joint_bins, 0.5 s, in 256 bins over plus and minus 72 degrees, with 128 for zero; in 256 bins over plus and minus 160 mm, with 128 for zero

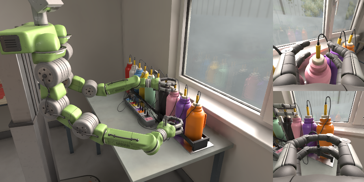R joints 27 -9 56 40 113 -76 18, 659 -241 218, 80 60 -1, 60 -80 -1, 0, tips 18 -6 129, 18 4 129, -18 10 128, -18 -10 128. L joints -8 -4 55 51 60 -24 43, 755 34 312, 91 -41 -1, -41 -91 -2, 46, tips 19 31 147, 18 -31 147, -18 -31 147, -18 31 146. Torso joints 686. Base. Camera 234 -1089 791, 22 89 -39, 97 -24 -1

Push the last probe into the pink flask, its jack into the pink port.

112 122 128 133 126 136 124 0 128 128 128 128 128 128 128 128 128 128 128 128 141 104 135 152 145 108 126 95 128 128 128 128 128 128 128 128 128 128 128 128 128 128 128 128
